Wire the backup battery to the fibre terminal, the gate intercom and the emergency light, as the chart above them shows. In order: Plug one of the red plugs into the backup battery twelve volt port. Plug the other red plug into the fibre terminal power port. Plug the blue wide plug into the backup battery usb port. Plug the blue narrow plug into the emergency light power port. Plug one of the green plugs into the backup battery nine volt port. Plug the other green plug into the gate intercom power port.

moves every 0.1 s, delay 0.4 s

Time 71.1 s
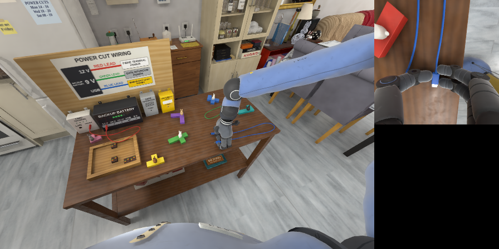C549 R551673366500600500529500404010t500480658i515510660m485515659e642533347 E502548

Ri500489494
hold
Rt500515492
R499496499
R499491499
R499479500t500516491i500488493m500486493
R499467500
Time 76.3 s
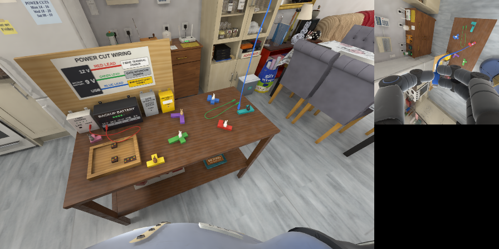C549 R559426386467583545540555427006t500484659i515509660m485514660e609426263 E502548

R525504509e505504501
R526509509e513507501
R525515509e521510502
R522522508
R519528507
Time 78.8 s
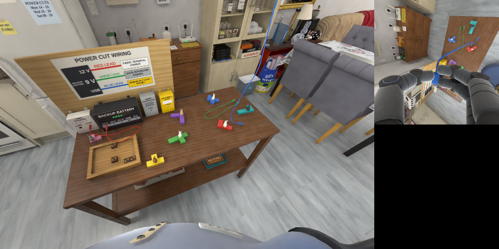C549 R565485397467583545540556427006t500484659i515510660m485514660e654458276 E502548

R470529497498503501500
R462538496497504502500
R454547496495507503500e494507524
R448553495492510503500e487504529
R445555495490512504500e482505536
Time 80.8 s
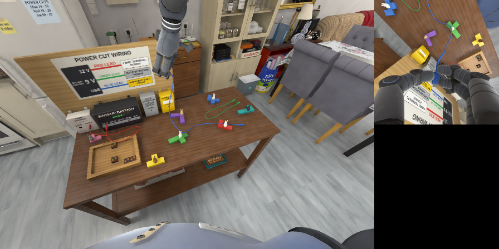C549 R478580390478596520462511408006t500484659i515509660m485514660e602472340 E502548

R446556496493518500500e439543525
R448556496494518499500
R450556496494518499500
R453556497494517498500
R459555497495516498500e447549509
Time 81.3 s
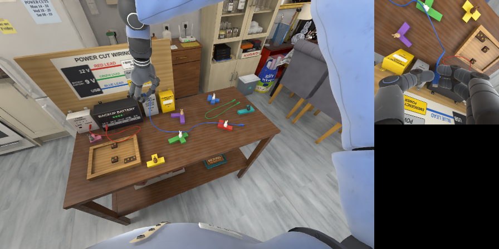C549 R450611388484598511435498424006t500484659i515509660m485514660e570490358 E502548

R466552497496515498500e455544505
R473545498497513499500e464540503
R481538499498510499500
R488529500499507499500
R494521500500504499500
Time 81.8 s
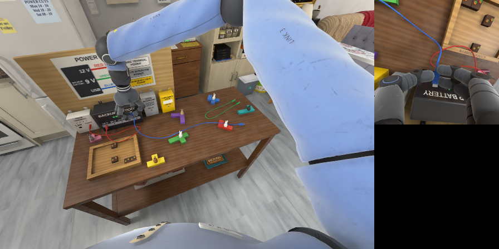C549 R426641386490599503414493449006t500484659i515509660m485514660e539515366 E502548

R498514499500502500500
R501507500
hold
hold
hold
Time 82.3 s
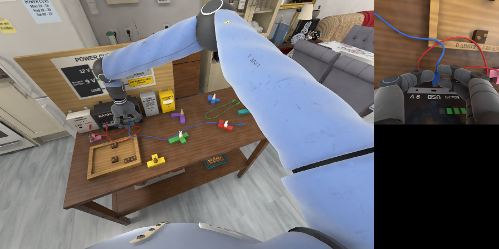C549 R418659385493600500408494462006t500484659i515509660m485514660e525531367 E502548

hold
hold
R501499500
hold
hold
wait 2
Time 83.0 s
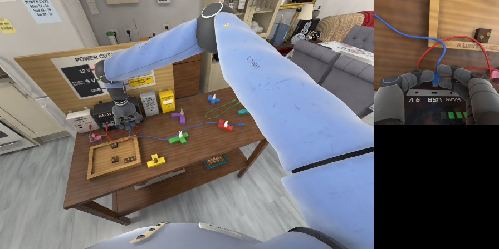C549 R419660386492600500408493462006t500484659i515509660m485514660e525533367 E502548

hold
hold
R500499499
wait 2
R499499502499499498500
R498498505497497496500
R496498507496496496500
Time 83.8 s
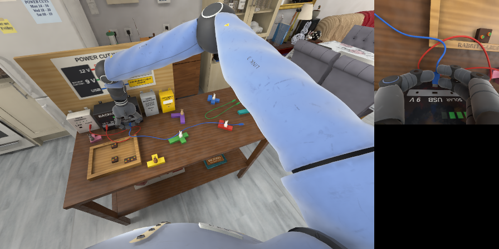C549 R419660386492600500408493462006t500484659i515509660m485514660e525533367 E502548

R496498506496496496500
R498498505497498497500
R498498503
R500499502
R500499501
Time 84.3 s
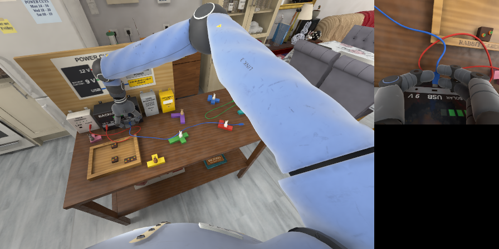C549 R418660388497600496409496459006t500484659i515509660m485514660e520533366 E502548

R499500502501500500500
R498501503
R498501504504500501500
R498499504507500502500
R498498505506500502500
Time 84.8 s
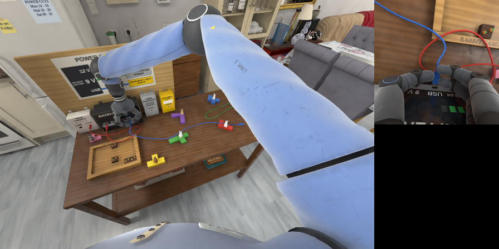C549 R417660390499600494409497458006t500484659i515509660m485514660e516533364 E502548

R498497506
R497497508501500501500t500516490i500487493m500485493e497500499
R496498509e496498498
R497498508e497501499
Re497501499
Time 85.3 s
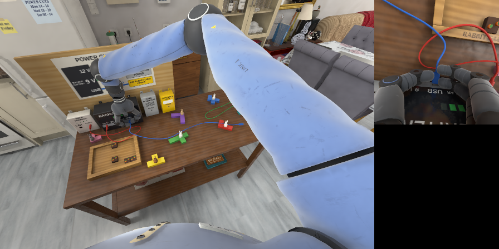C549 R416661392497600501410498457006t500483659i515509660m485514661e517533365 E502548

hold
hold
R499498504
R500498502
R500498500
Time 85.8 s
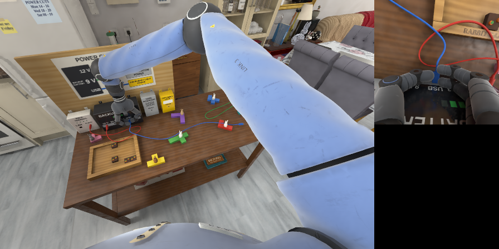C549 R416660394497600501410497457006t500483659i515509661m485514661e516532365 E502548

R501498499
hold
hold
R500498500t500517490i500487492m500485492
R499498501t500511493i500493495m500491494
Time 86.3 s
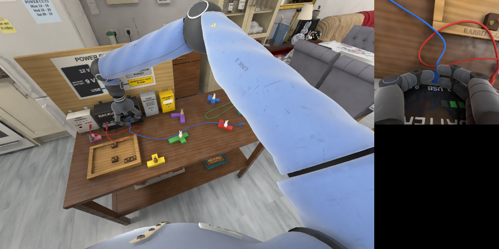C549 R416660393496600501410497457006t500483659i515509661m485514661e517532364 E502548

Rt500500497i500505498m500502497
R500498500t500492500i500512499m500509499
Rt500490501i500514500m500511500
R500498499t500491501i500512501m500511501
R500499498t500497500i500506501m500508501
Ri500502500m500506500
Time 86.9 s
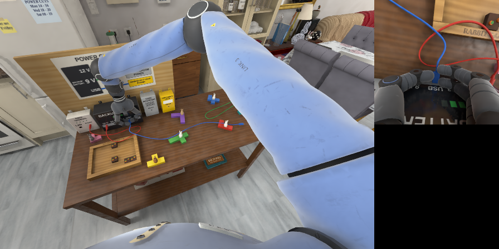C549 R416660394497600501410498457008t500483658i515511659m485515660e516532364 E502548

Rm500502500
Rm500498500
R501498499
R502494496m500497500
R502489493
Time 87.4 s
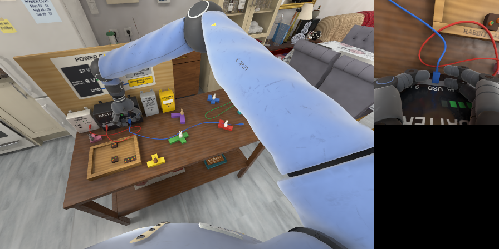C549 R416660393496600501410497457029t500474659i515524660m485528660e517532364 E502548

R504481488
R506473482
R509465478
R510461476500500500500
R511465479501501501500e520477500
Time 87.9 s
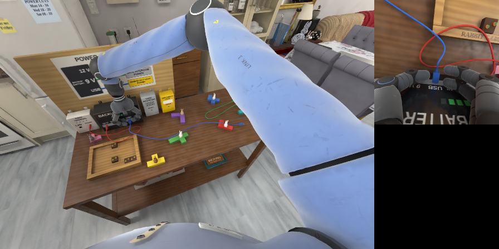C549 R417657391496600501410497457028t500474659i515524660m485525660e518530364 E502548

R514473485502502502500e524480501
R520483492504505505500
R527491498507508507500
R536497500509511510500
R544499502510513512500
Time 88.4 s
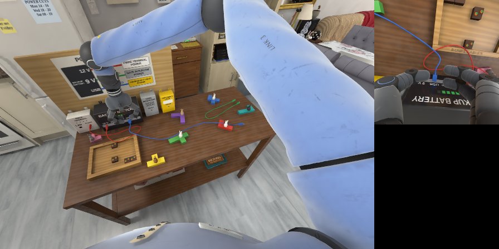C549 R422640381495600504409497458028t500474659i515524660m485524660e527518364 E502548

R553499503511516512500e573505506
R560499504511519512500e573503501
R563500504510520512500e573507498
R564500505508520511500e570509495
R564500506505520509500e564506491
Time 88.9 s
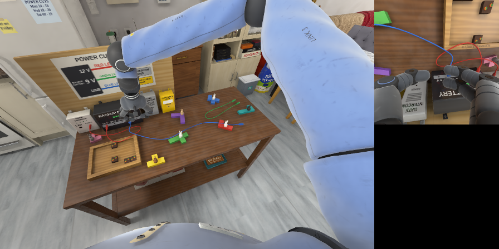C549 R440637382481596521404486475028t500474659i515524660m485524660e554516368 E502548

R563500507503520508500e560505488
R562500507501520506500e556506487
R563499506499519504500e555503484
R563500506497519504500e552502481
R563499507497520504500e551503479
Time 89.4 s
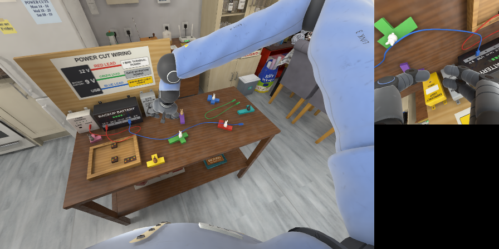C549 R473637386474586543406468508028t500474659i515524660m485524660e590518366 E502548

R563499507498520504500e550504477
R563499507498520503500e550504475
R563499507498520503500e548504473
R563499508497520503500e547504471
R562498508495521503500e545504470
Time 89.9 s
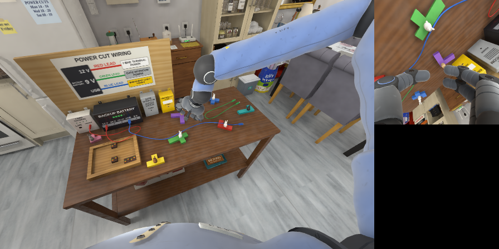C549 R508637390482586549418460541028t500474659i515524660m485524660e619519357 E502548

R563498508492521503500e541503469
R563498508489520502500e538502469
R562498509486520502500e534503471
R558499509484520502500e527503476
R553500508483518502500e519503482
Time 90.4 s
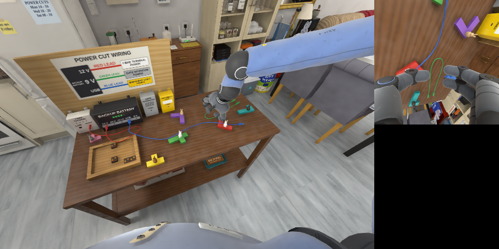C549 R542637395494588547442458570028t500474659i515524660m485524660e644521342 E502548

R545504507483515502500e510505491
R537511506483513502500e504509499
R528522505486510502500e498513506
R520529504489507501500e497518509
R511529501493504500500e495517510
